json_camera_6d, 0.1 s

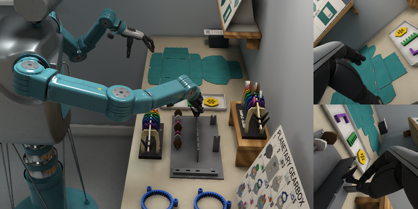R 180 18 1651, 43 73 53, 7 -62 78, 0, tips 15 39 124, 16 54 125, 6 44 69. L -77 -243 1905, 21 81 55, -97 23 2, 96, tips 15 12 123, 21 -106 124, 4 -106 125. Base. Camera 1013, 0 -84 -54
{"right": {"position": [0.180, 0.018, 1.651], "rotation": [-0.898, 0.300, 0.321, 0.072, -0.620, 0.781], "gripper": 0.000, "thumb": [0.015, 0.039, 0.124], "index": [0.016, 0.054, 0.125], "middle": [0.006, 0.044, 0.069]}, "left": {"position": [-0.077, -0.243, 1.905], "rotation": [0.107, 0.536, -0.837, -0.973, 0.231, 0.024], "gripper": 0.096, "thumb": [0.015, 0.012, 0.123], "index": [0.021, -0.106, 0.124], "middle": [0.004, -0.106, 0.125]}, "base": [0.000, 0.000, 0.000]}

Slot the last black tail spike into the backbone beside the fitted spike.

{"right": {"position": [0.167, 0.009, 1.625], "rotation": [-0.898, 0.299, 0.322, 0.073, -0.620, 0.781], "gripper": 0.000, "thumb": [0.016, 0.048, 0.121], "index": [0.017, 0.045, 0.122], "middle": [0.006, 0.044, 0.066]}, "left": {"position": [-0.078, -0.243, 1.905], "rotation": [0.107, 0.537, -0.837, -0.973, 0.231, 0.024], "gripper": 0.096, "thumb": [0.015, 0.012, 0.123], "index": [0.021, -0.106, 0.124], "middle": [0.004, -0.106, 0.125]}, "base": [0.000, 0.000, 0.000]}
